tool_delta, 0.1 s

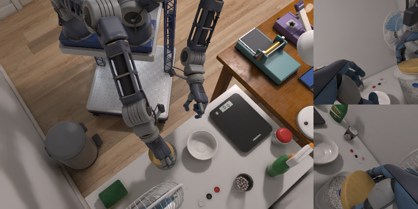R -5 913 224, -1 100 0, 61 1 -79, 81, tips 12 -11 103, 18 88 105, 3 86 105, -11 83 103. L 102 891 357, -28 68 -68, -51 50 70, 27, tips 13 -12 90, 13 -66 92, 5 -36 62, -9 -34 55. Camera 1900, -2 91 41, 100 3 0

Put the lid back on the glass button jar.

R512501510500500500491t498521503i499488503m501490501r501496500 L500500500500500500501t500500500i501500500m500500500r500500500
